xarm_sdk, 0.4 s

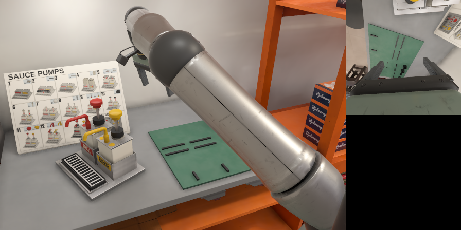R 668 101 1073, 9 -24 -96, 92 39 -1, 110. Camera -176 382 1458, 81 -32 -48, -37 -93 -1
arm.set_servo_cartesian([667.8, 101.1, 1073.0, -179.5, 15.2, 112.9])
arm.set_gripper_position(850)

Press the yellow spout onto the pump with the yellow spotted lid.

finish()
